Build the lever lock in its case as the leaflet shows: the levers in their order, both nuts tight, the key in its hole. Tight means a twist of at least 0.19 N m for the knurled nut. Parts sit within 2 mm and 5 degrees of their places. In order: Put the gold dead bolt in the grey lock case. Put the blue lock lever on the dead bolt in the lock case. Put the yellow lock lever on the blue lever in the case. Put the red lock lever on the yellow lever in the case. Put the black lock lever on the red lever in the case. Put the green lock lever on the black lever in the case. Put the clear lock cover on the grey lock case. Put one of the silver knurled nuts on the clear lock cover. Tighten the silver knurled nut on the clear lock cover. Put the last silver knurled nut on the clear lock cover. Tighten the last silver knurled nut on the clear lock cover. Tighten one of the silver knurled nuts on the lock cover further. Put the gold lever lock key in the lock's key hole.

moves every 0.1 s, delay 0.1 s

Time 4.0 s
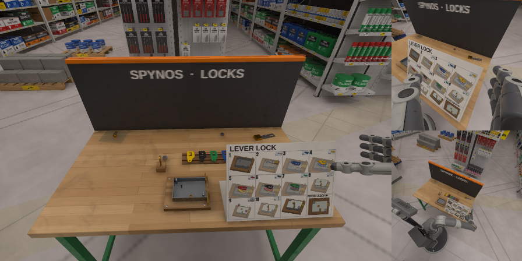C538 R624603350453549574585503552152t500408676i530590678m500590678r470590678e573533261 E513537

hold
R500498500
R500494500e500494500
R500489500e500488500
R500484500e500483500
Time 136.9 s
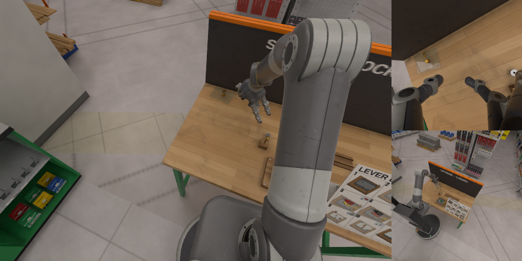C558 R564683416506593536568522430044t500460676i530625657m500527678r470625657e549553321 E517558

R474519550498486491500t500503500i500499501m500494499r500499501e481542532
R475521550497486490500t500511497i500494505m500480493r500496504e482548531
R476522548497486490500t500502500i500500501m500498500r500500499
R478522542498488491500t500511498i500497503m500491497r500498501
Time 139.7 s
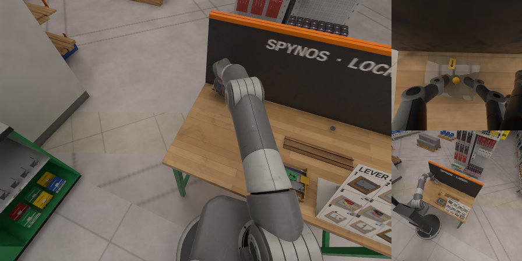C558 R546714453517593532591498458031t500472675i530625657m500526678r470623659e537603344 E517558

hold
hold
Rt500507501m500491500r500502498
Rt500511501m500488500
Rt500512500m500488500
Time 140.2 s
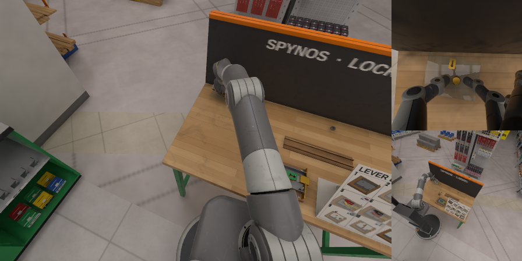C558 R546714453517593532591498458021t500476676i530625657m500520678r470622659e537603344 E517558

Rt500503499i500499501m500496499r500502498
Rt500506497i500495504m500489495r500499500
Rt500511495i500493506m500481491r500496503
Rt500514494i500492506m500479490r500494505
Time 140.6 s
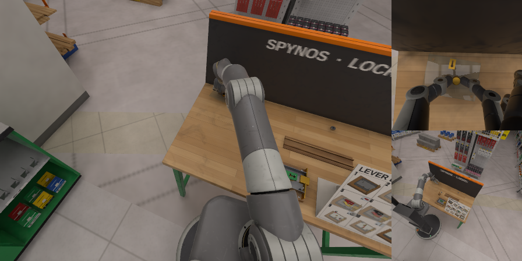C558 R546714453517593532591498458014t500479676i530621660m500516678r470617663e537603344 E517558

Rt500514495i500492506m500479491r500494504
Rt500512496i500492506m500482493r500495503
Rt500510497i500492505m500484494r500496503
Rt500512496i500492505m500482493r500492505
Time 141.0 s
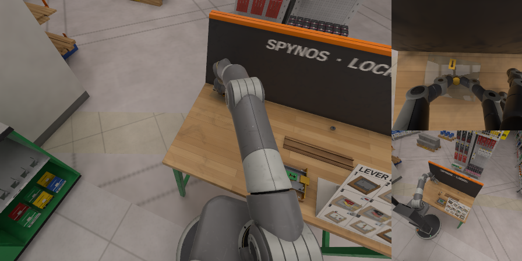C558 R546714453517593532591498458014t500480675i530611667m500516678r470610668e537603344 E517558

Rt500513495i500492505m500480491r500493504
Rt500514495i500492505m500479491r500497502
R500499499i500492505r500497501
R500494497i500492504r500497502
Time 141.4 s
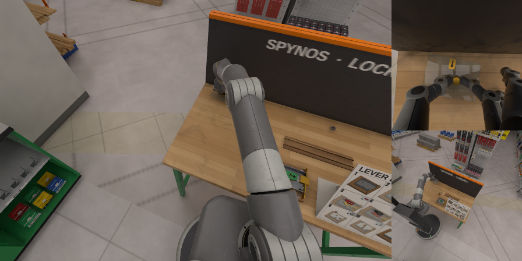C558 R546714453517593532591498458013t500480676i530601673m500516678r470604672e537602344 E517558

R499487495
R499480490499498500500t500512495m500481492r500497501
R500474484499495500500t500508497i500497501m500487495r500499500
R504472478498490500500t500509497m500485494r500499500
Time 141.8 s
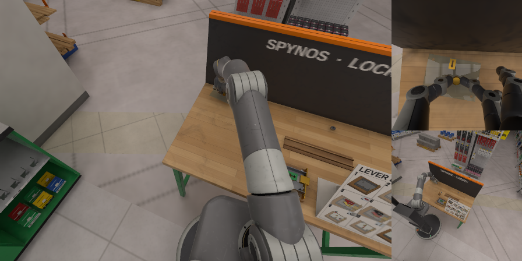C558 R546706448516593532592498462014t500480676i530595676m500516678r470600674e537591341 E517558

R509472471496483500500t500511496m500483493r500497501
R515476466495475500500t500513495m500481492
R520480463495468501500t500514495m500479491r500496501
R521483462496465502500r500497501
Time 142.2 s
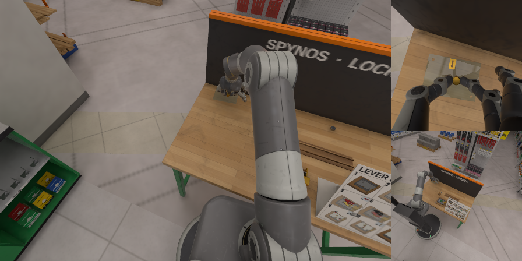C558 R551696434505595530600496497014t500480676i530594676m500516678r470596676e551571333 E517558

R521484464498465502500e565475476
R520484465499465502500e565483475
R521485465500466503500e560488473
R521487465501467503500e557493471
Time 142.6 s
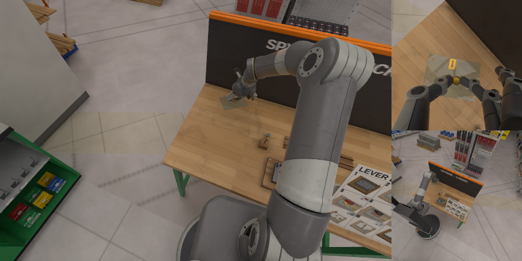C558 R559689418488595528588497548013t500480676i530594676m500516678r470594676e576562322 E517558

R521488463501466502500e555497470
R523489459501464501500
R525492455500465501500
R525496453499466500500
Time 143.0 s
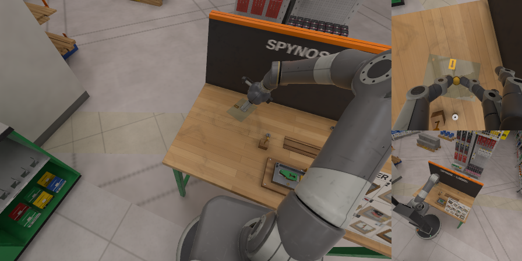C558 R568685400475595520552496585013t500480676i530594676m500516678r470594676e597560308 E517558

R524498453498467499500
R524499453497467499500
R524499452497467501500
R525500451498468502500
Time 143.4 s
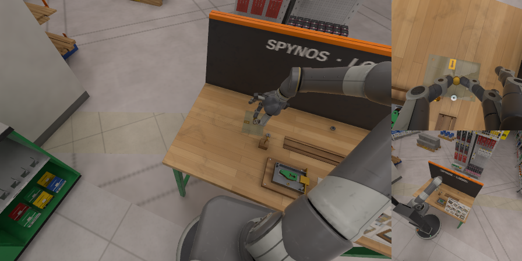C558 R579684378470595504505497600013t500480676i530594676m500516678r470594676e608559297 E517558

R525500452498468502500
R524501452498468502500e518505479
R523503453498468502500
R524505453499468502500
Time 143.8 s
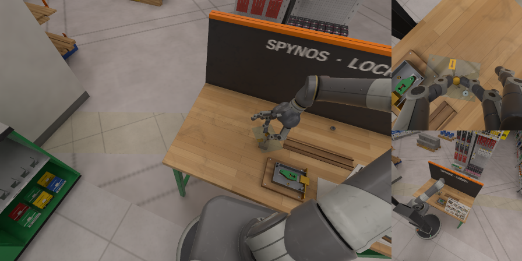C558 R589685357470595488457497590013t500480676i530594676m500516678r470594676e615560286 E517558

R524506454499468501500
R524508455499468499500
R523510455498469499500
R523511456498470500500
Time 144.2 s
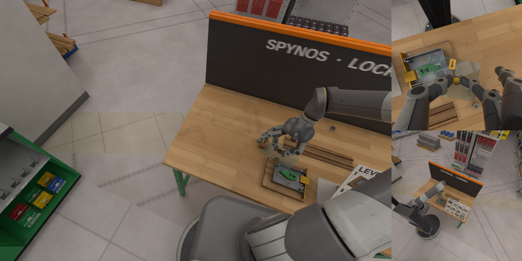C558 R599688336478594475420497561013t500480676i530594676m500516678r470594676e617558279 E517558

R520511462498472500500e504500490
R517512469497477500500e505503494
R512513478497485500500e503504500
R507513487498491500500
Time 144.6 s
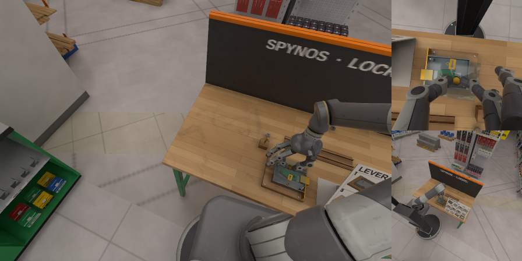C558 R606693322487594467405498531013t500480676i530594676m500516678r470594676e619558276 E517558

R503509494499495500500
R501506498
hold
R501501500
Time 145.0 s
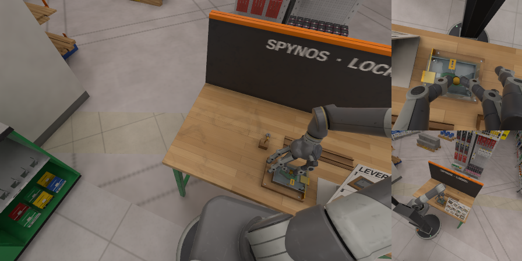C558 R607696321489593466404498526013t500480676i530594676m500516678r470594676e620560277 E517558

hold
R500500500
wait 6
R500501500
R500502501499500500500
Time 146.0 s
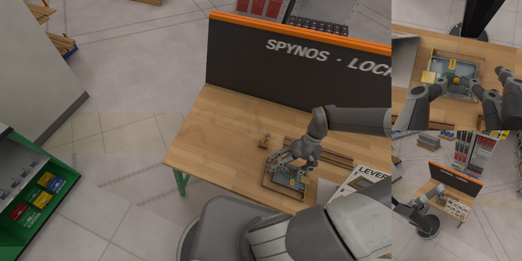C558 R607697321489593466404498526013t500480676i530594676m500516678r470594676e620560277 E517558

R501502501
R501503501499500501500
R500504500499500501500
R500505500
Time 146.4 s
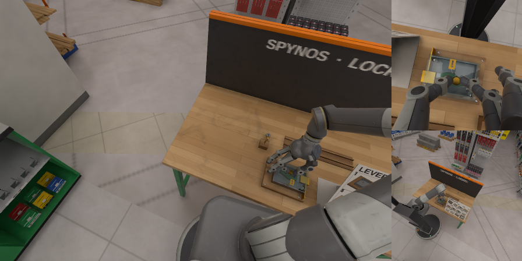C558 R607698321488593464404497527013t500480676i530594676m500516678r470594676e621562278 E517558

R500506500
R500506500
R500506500
R500505500
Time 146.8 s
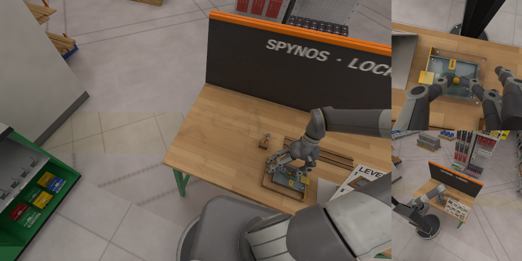C558 R607701321488593464404497526013t500480676i530594676m500516678r470594676e621564280 E517558

R500503500
R500501500
hold
hold
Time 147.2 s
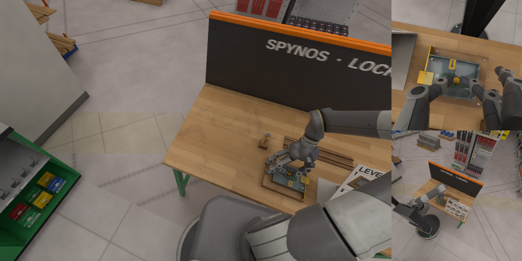C558 R608702321488593464404497527015t500479676i530594676m500518678r470594676e622565280 E517558

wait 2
R500500500t500507498m500489496
Rt500501500m500499500
Rt500499500m500501500
Rt500497500m500502500
Rt500496499m500503499
Rt500492500i500509496m500509500r500509496
Rt500493500i500519490r500519490
Ri500520489r500520488
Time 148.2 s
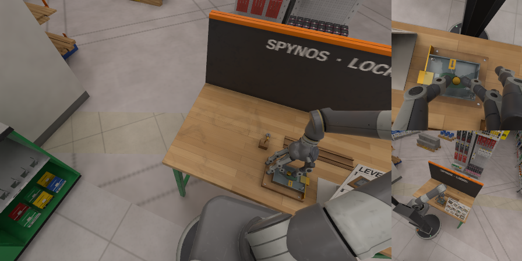C558 R608702321488593464404497527027t500473676i530599674m500524678r470599674e622565280 E517558

Rt500498500i500516489r500516489
Ri500511491r500513490
Ri500509492r500509493
hold
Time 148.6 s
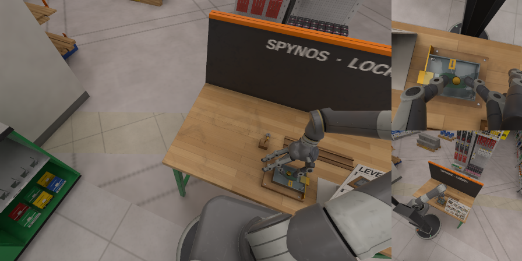C558 R607702321488593464404497527034t500470676i530619662m500527678r470621660e622565280 E517558

Ri500504497r500502498
Rr500501499
Rr500501499
hold
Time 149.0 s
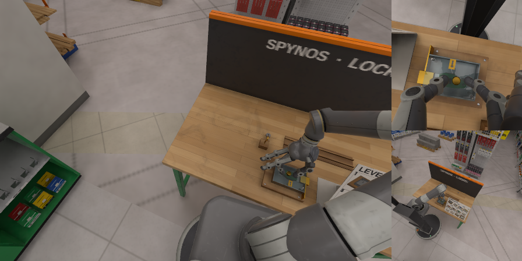C558 R608702321488593464404497527034t500470676i530625657m500527678r470624657e622565280 E517558

R500499500
R499497500
R499492500
R500484500
R500477505503499499500
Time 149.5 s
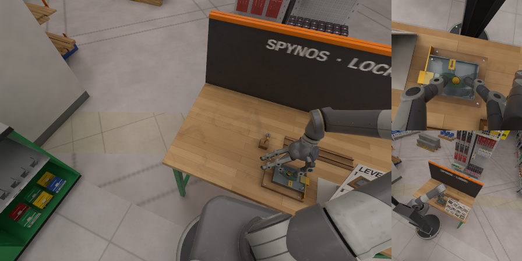C558 R607699321488593464404497526034t500470676i530624657m500527678r470624657e620562279 E517558

R498473512509497497500e488477483
R496475522516494494500e486474478
R495480533523491492500
R494488542527489490500
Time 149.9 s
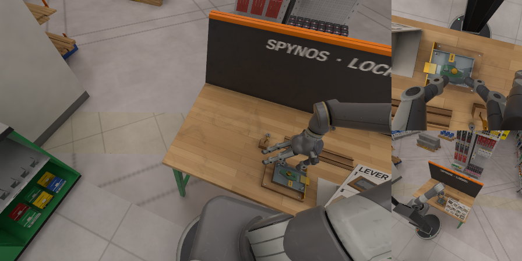C558 R607689329496598481402500520034t500470676i530624657m500527678r470624657e614551271 E517558

R493495549527488489500
R491503552521487492500
R492511553512487495500
R495518553502487499500e513529537
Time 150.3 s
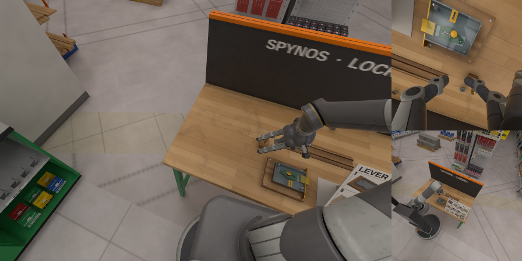C558 R604688351510598515400510503034t500470676i530624657m500528678r470624657e609548277 E517558

R496524552494488503500e521545543
R496527547490490505500e518550545
R496528540490491504500e510547542
R496525529493493503500
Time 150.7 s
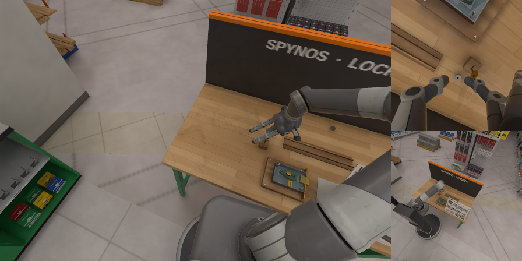C558 R602699372503600506401504485034t500470676i530624657m500528678r470624657e616569295 E517558

R497520518496496502500
R500514509498498501500
R500509503
R500504501501500500500
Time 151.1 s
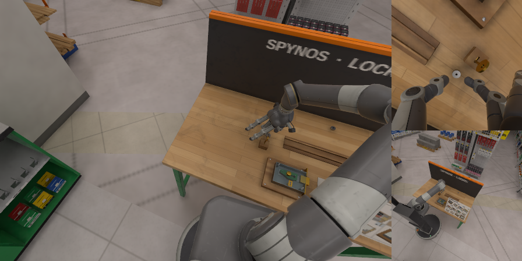C558 R601707379500600499402500479034t500470676i530624657m500528678r470624657e616578303 E517558

hold
R500500500
hold
hold
